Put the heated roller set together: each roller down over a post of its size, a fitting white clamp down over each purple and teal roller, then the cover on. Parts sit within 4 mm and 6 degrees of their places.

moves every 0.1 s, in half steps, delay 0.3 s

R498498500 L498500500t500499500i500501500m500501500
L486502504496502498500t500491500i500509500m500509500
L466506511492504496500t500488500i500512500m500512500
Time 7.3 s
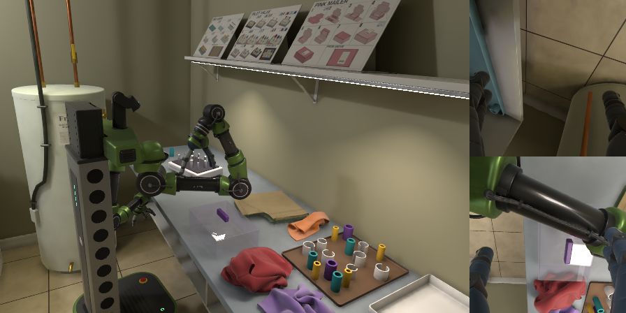C518 R465612555500600500579500561126t500425646i512574647m488574647e509636570 L357770715505588548422533448126t500575645i512426647m488426647e339717616

L444508516486508494500t500489500i500511500m500511500
L430508514482512495500t500489500i500511500m500511500
L424504510480518495500t500489500i500511500m500511500
L424502504480524493500t500489500i500511500m500511500
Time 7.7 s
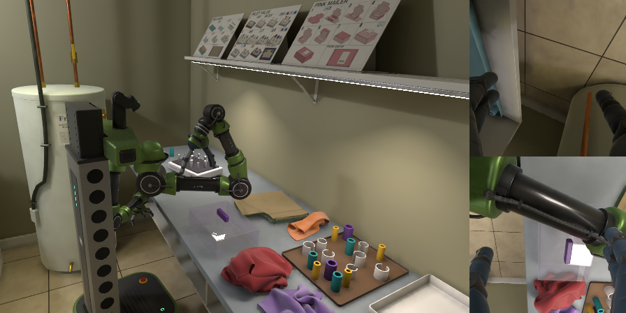C518 R465612555500600500579500561126t500425646i512574647m488574647e509636570 L354771716507589545421533448111t500565646i512436647m488436647e341718616

L428496500482530493500t500489500i500511500m500511500
L434490496484534494500t500489500i500511500m500511500
L440484490486538496500t500489500i500511500m500511500
L444478488486540496500t500489500i500511500m500511500
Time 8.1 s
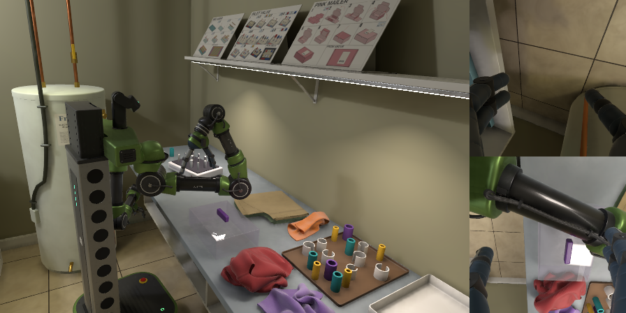C518 R465612555500600500579500561126t500425646i512574647m488574647e509636570 L342772717516593533417531454085t500552646i512449647m488449647e348719620

L448472486490542498500t500489500i500512500m500512500
L450468485492544500500i500507500m500507500
L452462485494546504500t500491498i500507499m500507499
L454458487494546506500t500496500i500504500m500504500
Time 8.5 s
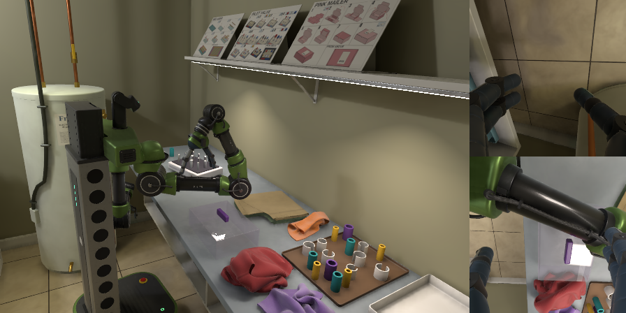C518 R465612555500600500579500561126t500425646i512574647m488574647e509636570 L331769715525595520409530471059t500538646i512463647m488463647e352720625

L456454489496546508500t500491498i500507499m500507499
L456450491496546510500t500483495i500514497m500514497
L456446495498546512500t500496499i500504499m500504499
L458444499500544514500t500507502i500496501m500496501
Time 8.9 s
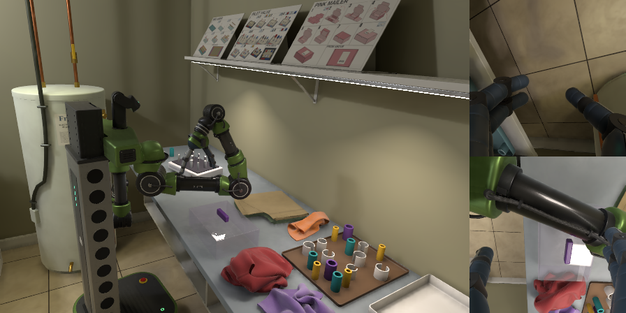C518 R465612555500600500579500561126t500425646i512574647m488574647e509636570 L323763713527596509404528495042t500530645i512471647m488471647e354721629

L460444501500540514500t500510503i500493502m500493502
L462442505502538516500
L462442507503536518500
L464442511503534518500
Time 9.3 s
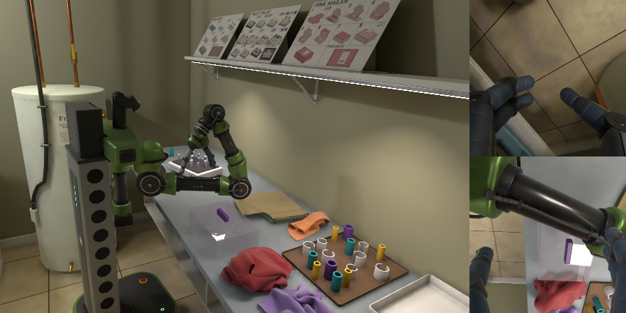C518 R465612555500600500579500561126t500425646i512574647m488574647e509636570 L316754712522598502405521521034t500526645i512475646m488475646e354721632

L466444513503532518500
L470446515503528518500
L472450513502526516500
L476454513502522516500
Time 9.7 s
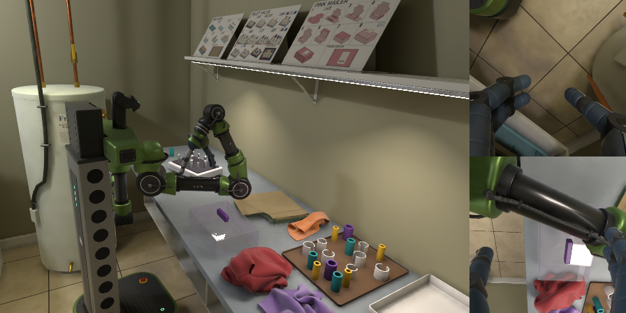C518 R465612555500600500579500561126t500425646i512574647m488574647e509636570 L309744713512599499410511541039t500529645i512472647m488472647e353721635

L480466511502516512500
hold
L496494502
L498498500
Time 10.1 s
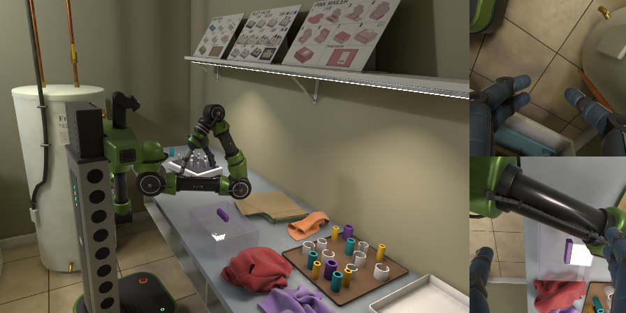C518 R465612555500600500579500561126t500425646i512574647m488574647e509636570 L305735715502600499416502555039t500529645i512472647m488472647e351722639

hold
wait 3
R498496498 L500496500
R498488498e500490500 L500488500e500488500
R498478498e500478500 L500478500e500476498
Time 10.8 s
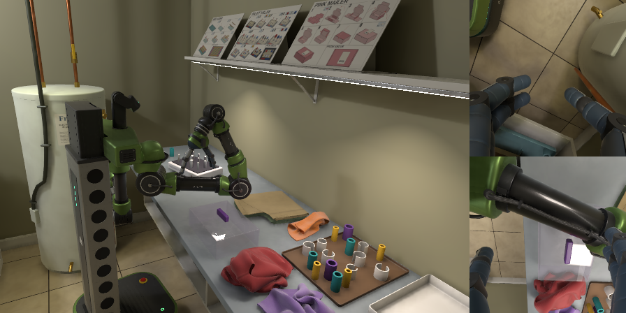C518 R465612555500600500579500561126t500425646i512574647m488574647e509636570 L304733716500600500418500557039t500529645i512472647m488472647e350722640

R496468500e500468502 L498468500e502464498
R496460500e500462502 L498460498e502458498
R498450500e500452502 L498450498e500452500
R498440498e500442500 L498442498e498448502
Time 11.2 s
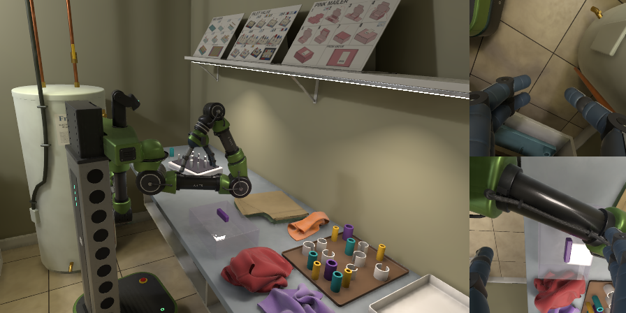C518 R465609555500600500579500561126t500425646i512574647m488574647e509635570 L304731716500600500418500557039t500529645i512472647m488472647e350720640

R498434498e500434500 L498434500e496446506
R498436498e500436500 L498436500e498446506
R498442498e500444502 L500442500e498446502
R498444500e500444502 L500444500e500448500
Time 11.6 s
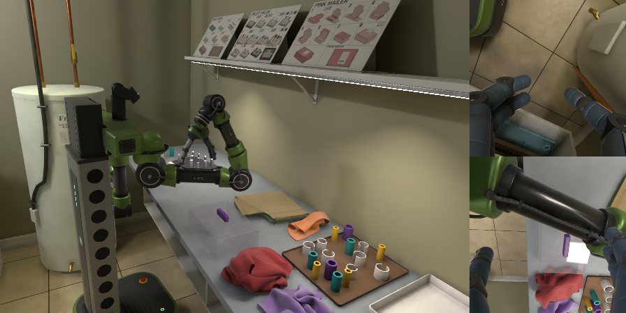C518 R465601555500600500579500561126t500425646i512574647m488574647e509626570 L304722716500600500418500557039t500529645i512472647m488472647e350712640

R498448500e500448502 L500448500e500448498
R498446500e500448502 L498448500e500448500
R498446498e500448500 L498448498e500448500
R498448498e500448500 L498448498e500448498
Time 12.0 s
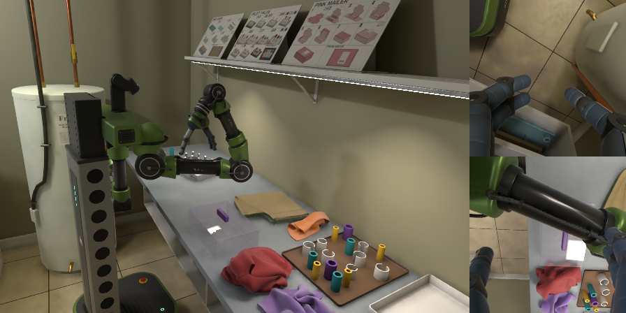C518 R465590555500600500579500561126t500425646i512574647m488574647e509616570 L304712716500600500418500557039t500529645i512472647m488472647e350703641

R498446498e500448500 L498446498e500448500
R498448498e500450502 L498448500e500448500
R498448498e500450502 L498450500e500448498
R498446500e500448502 L498448500e500448500
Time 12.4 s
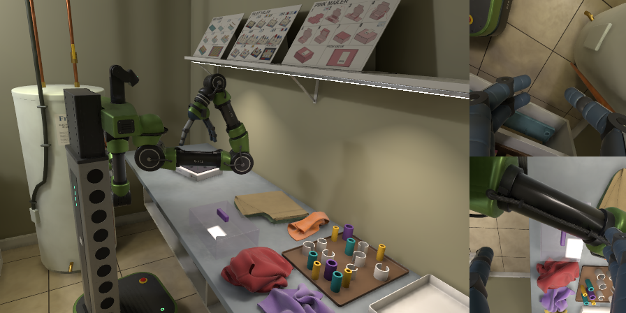C518 R465581555500600500579500561126t500425646i512574647m488574647e509607570 L304703716500600500418500557039t500529645i512472647m488472647e350694641

R498448500e500450502 L500448498e500448498
R498448500e500450502 L500450498e500448498
R498448498e500448500 L500448498e500448500
R496448498e500450500 L498448500e500448500
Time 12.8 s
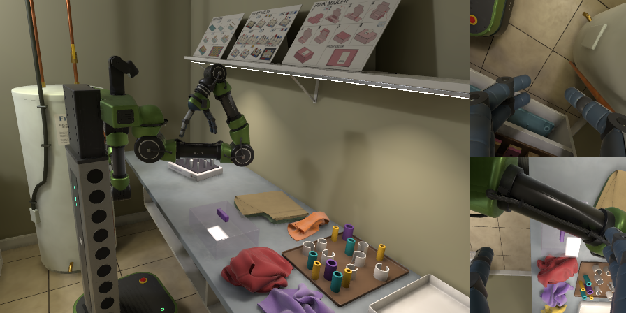C518 R465572555500600500579500561126t500425646i512574647m488574647e509598570 L304694716500600500418500557039t500529645i512472647m488472647e350685641

R496446498e500448500 L498446500e500448500
R496446498e500446502 L498446500e500448500
R498448498e500450502 L498450500e500448498
R498448498e500450502 L498450500e500448498
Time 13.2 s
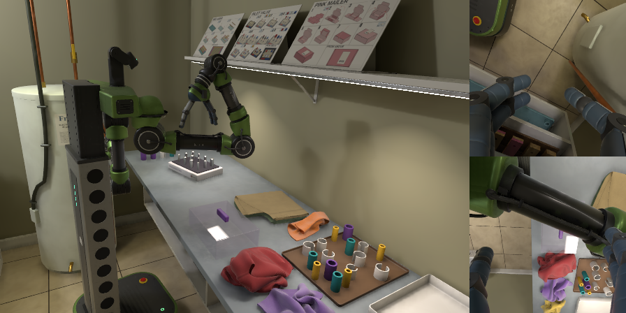C518 R465563555500600500579500561126t500425646i512574647m488574647e509589570 L304685716500600500418500557039t500529645i512472647m488472647e350676641

R498446500e500448502 L498448498e500448500
R498446500e500448502 L498446498e500448500
R498446500e500448502 L498446498e500448500
R498448498e500450500 L498448500e500448500
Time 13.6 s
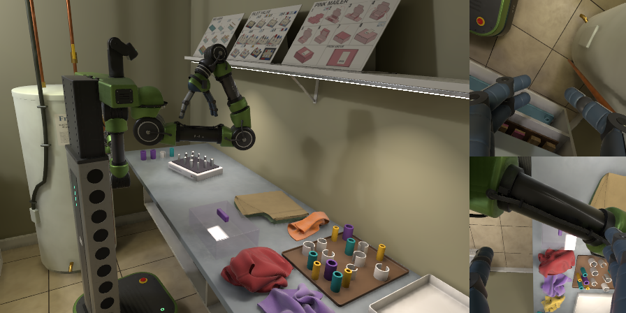C518 R465554555500600500579500561126t500425646i512574647m488574647e509580570 L304676716500600500418500557039t500529645i512472647m488472647e350667641

R498450498e500452500 L498450500e500448498
R498448498e500450500 L498448500e500448500
R498448498e500448502 L498448498e500448500
R496450498e500450502 L498450498e500448498
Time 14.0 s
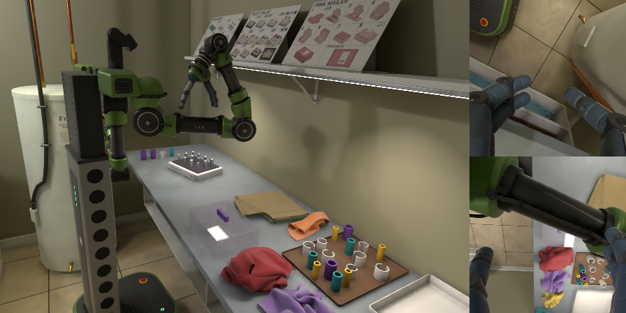C518 R465545555500600500579500561126t500425646i512574647m488574647e509571570 L304667716500600500418500557039t500529645i512472647m488472647e350658641

R496456498e498458502 L498456498e502448494
R496464498e498466502 L498466500e504452492
R498474500 L498476500e502466494
L500486500e502482498
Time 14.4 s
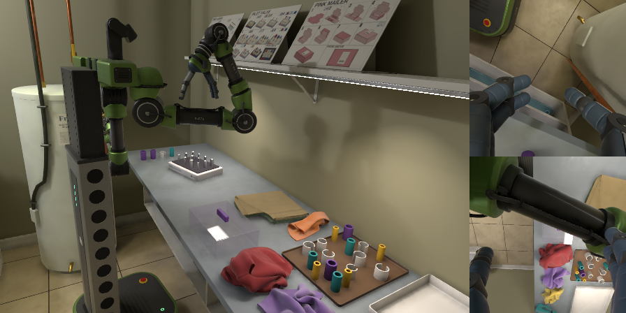C518 R465536555500600500579500561126t500425646i512574647m488574647e509562570 L304658716500600500418500557039t500529645i512472647m488472647e350649641

hold
R498496498
hold
hold
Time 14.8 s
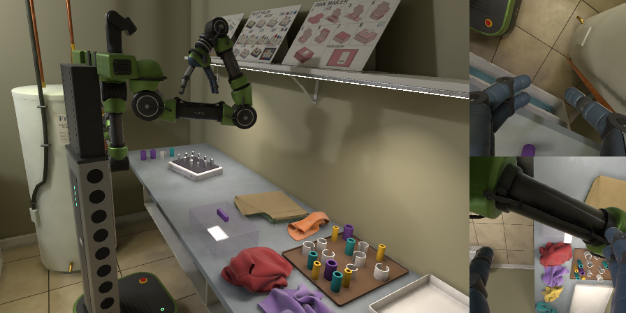C518 R465533555500600500579500561126t500425646i512574647m488574647e508557570 L304654716500600500418500557039t500529645i512472647m488472647e350642639

hold
L508500512500504500500
L523502527500508500500t500503500i500497500m500497500
L546504555500514500500
L564506574502520498500t500503500
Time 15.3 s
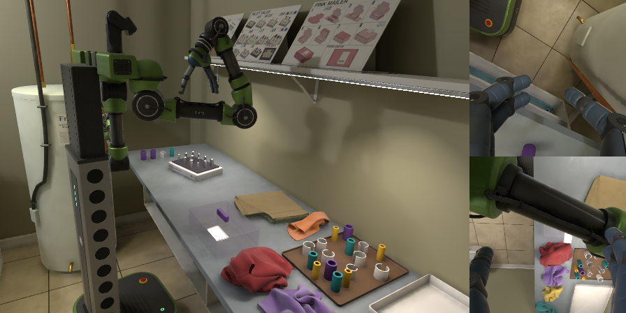C518 R465532555500600500579500561126t500425646i512574647m488574647e509557570 L304654716500600500418500557039t500529645i512472647m488472647e350642640

L579508592502524498500
L587510597502526498500
L589510599500526500500
L589510601500526500500
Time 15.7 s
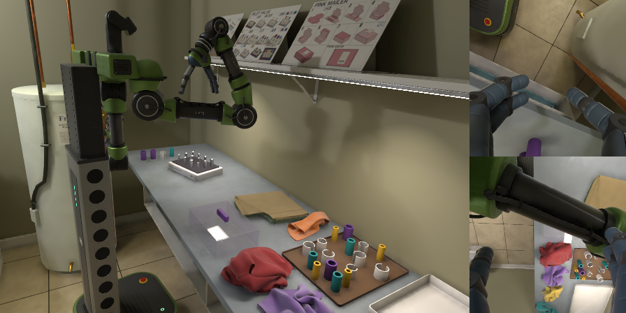C518 R465532555500600500579500561126t500425646i512574647m488574647e509557570 L311655724500600499422500562044t500531645i512470647m488470647e349642643

L589510601502528498500
L589510601502528498500
L587510597502526498500
L581508592502524498500
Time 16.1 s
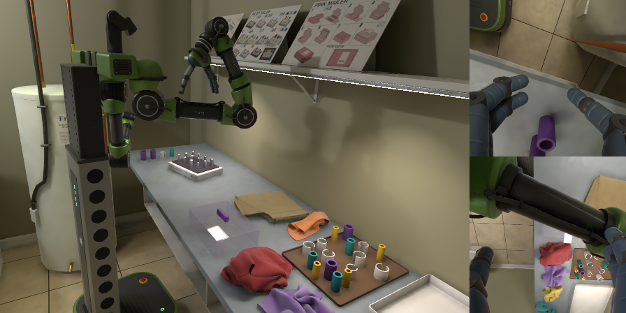C518 R465532555500600500579500561126t500425646i512574647m488574647e509557570 L326657741499600499432500574045t500532645i512469647m488469647e347642653

L566506574502520498500
L548504555502516498500
L525502529
hold
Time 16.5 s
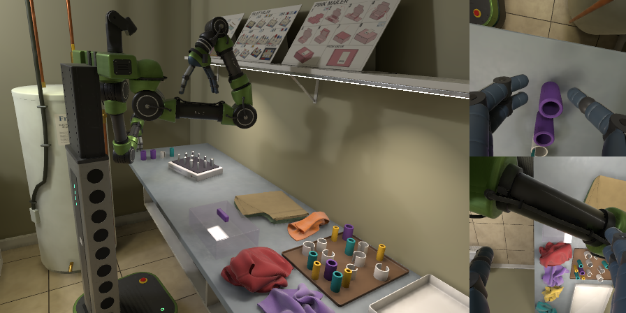C518 R465532555500600500579500561126t500425646i512574647m488574647e509557570 L341659758500600499445500583045t500532645i512469647m488469647e349639666

hold
hold
hold
hold
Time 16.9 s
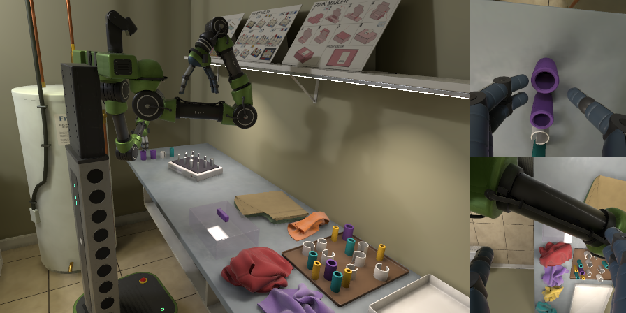C518 R465532555500600500579500561126t500425646i512574647m488574647e509557570 L347659766500600500451500587045t500532645i512469647m488469647e350638671

hold
hold
L498498498
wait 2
L496510494
L494524490500500502500
L492536490
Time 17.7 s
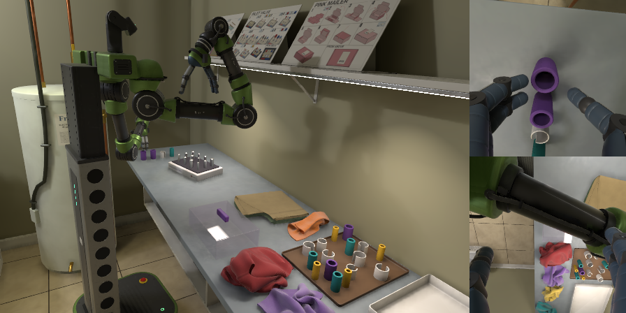C518 R465532555500600500579500561126t500425646i512574647m488574647e509557570 L347659766500600500451500587045t500532645i512469647m488469647e350638671

L494538494
L498528496
L498518498t500496500i500504500m500504500
L500508498t500495500i500505500m500505500
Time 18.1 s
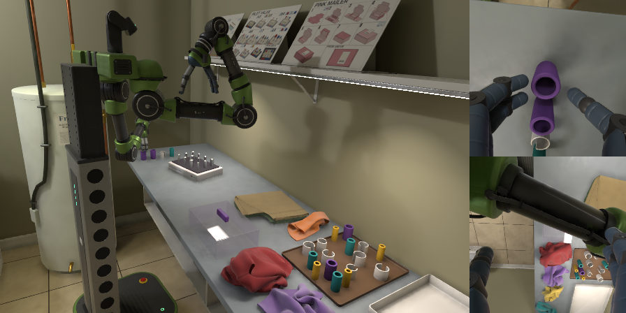C518 R465532555500600500579500561126t500425646i512574647m488574647e509557570 L346663765500600500451500587045t500532645i512469647m488469647e350639669

L498504500i500505500m500505500
Lt500495500i500505500m500505500
L498500498t500496500i500505500m500505500
Lt500498500i500502500m500502500
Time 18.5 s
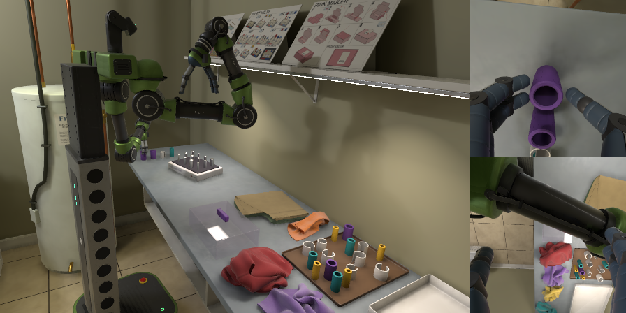C518 R465532555500600500579500561126t500425646i512574647m488574647e509557570 L346667764499600500451500587040t500529645i512472647m488472647e350639668

Lt500494498i500505498m500505498
Lt500490497i500507498m500508498
L500496500t500489496i500508497m500508497
L500482498t500489497i500509498m500509498
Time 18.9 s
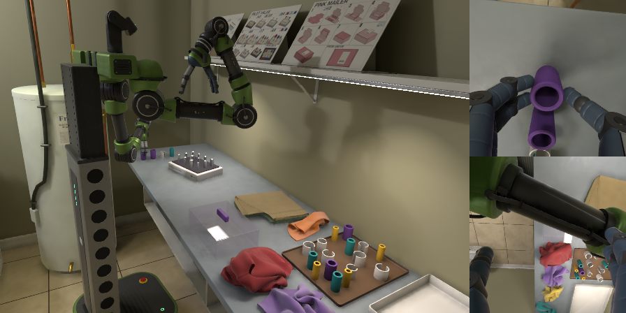C518 R465532555500600500579500561126t500425646i512574647m488574647e509557570 L346667764499600500451500587033t500526645i512476647m488476647e350639667

L504460498
L514428494
L528402487m500510497
L551392478498504500500
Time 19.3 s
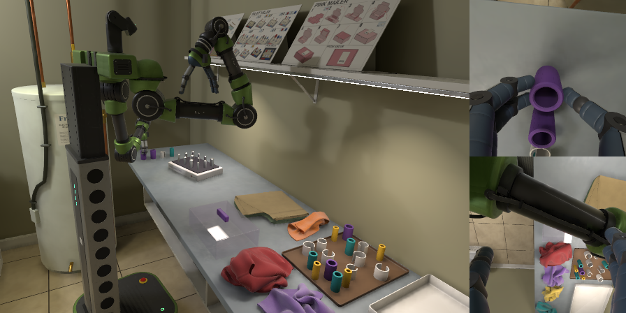C518 R465532555500600500579500561126t500425646i512574647m488574647e509557570 L346666764499600500451500587030t500524645i512477646m488477646e350639668

L571398470498512500500
L593416461498524500500
L607434455500534500500
L619454450500538498500
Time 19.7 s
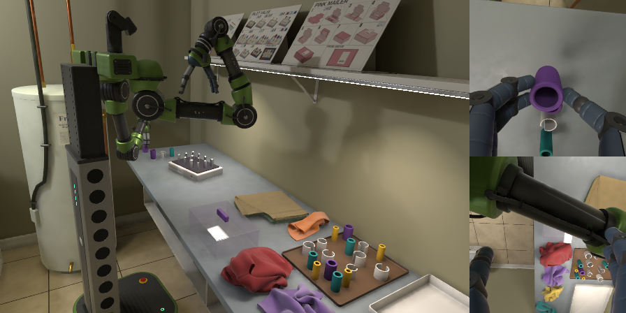C518 R465532555500600500579500561126t500425646i512574647m488574647e509557570 L352650762499600500452499588030t500524645i512477647m488477646e352638672

L623466448498538498500
L625478448498536498500
L627486448498534498500
L627490448500534498500
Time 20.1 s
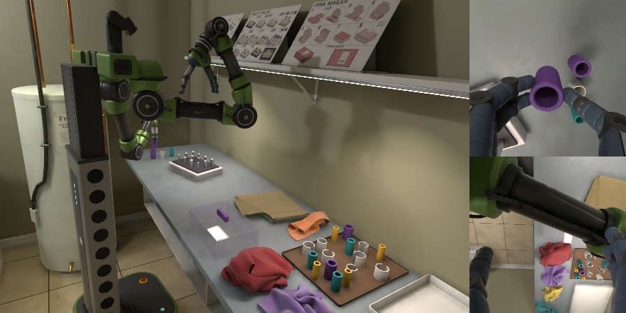C518 R465532555500600500579500561126t500425646i512574647m488574647e509557570 L371639755499600501469499595030t500524645i512477647m488477646e357637673

L627492448500534498500
L627492448500534500500
L627494448498534500500
L626496446498532498500
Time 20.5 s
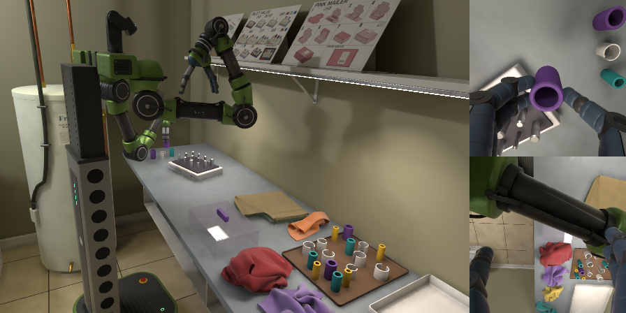C518 R465532555500600500579500561126t500425646i512574647m488574647e509557570 L393637746499600500490500599030t500524645i512477647m488477646e363637671

L624500446498530498500
L623502448500526498500
L615504453500524498500
L593504461500518498500
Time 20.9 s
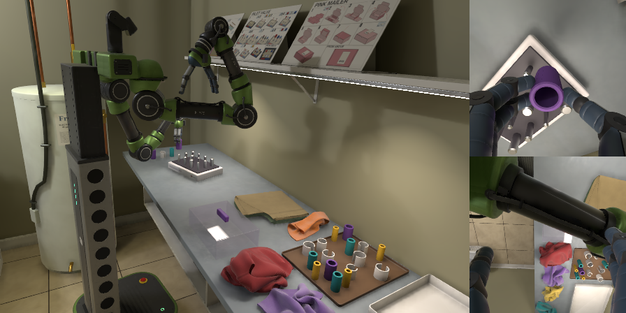C518 R465532555500600500579500561126t500425646i512574647m488574647e509556570 L416636738499600500510500600030t500524645i512477647m488477646e370636670

L567504472500514498500
L538502483
hold
hold
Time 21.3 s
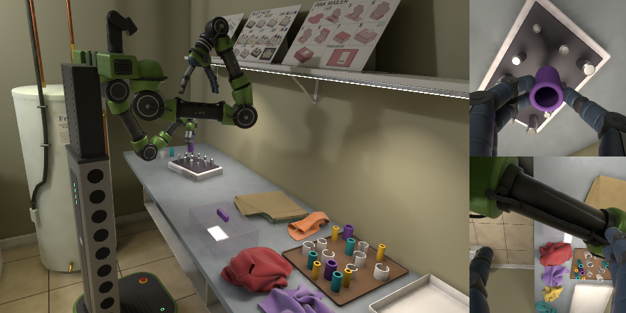C518 R465532555500600500579500561126t500425646i512574647m488574647e509556570 L435637730499600500523500597030t500524645i512477647m488477646e378634669

hold
hold
hold
L496500500
L496500502
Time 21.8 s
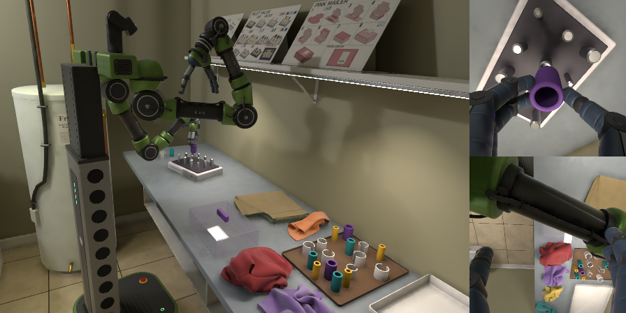C518 R465532555500600500579500561126t500425646i512574647m488574647e509556569 L438637729499600500525500597030t500524645i512477647m488477646e380633668

hold
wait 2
L490500496500504498500
L482504495500508498500
L482512495
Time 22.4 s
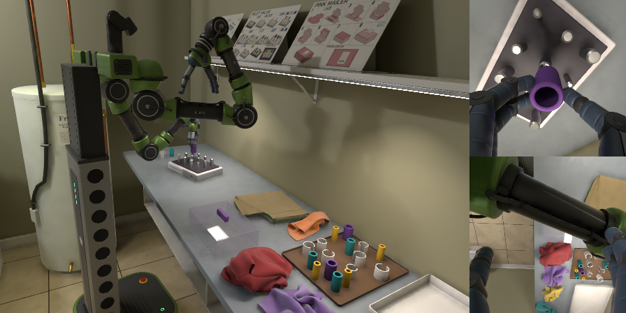C518 R465532555500600500579500561126t500425646i512574647m488574647e509556569 L438637729500600500525500597030t500524645i512477647m488477646e380633668

L488520496
L496530498
L498536498
L500544500
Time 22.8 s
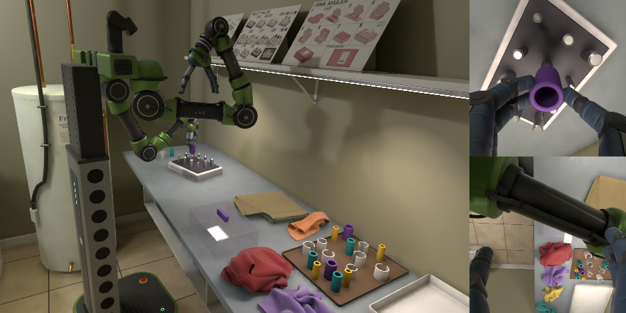C518 R465532554500600500579500561126t500425646i512574647m488574647e509556569 L436638728500600500528500596030t500524645i512477647m488477646e378634667

L498550500
L498552500
L498548500
L498538498
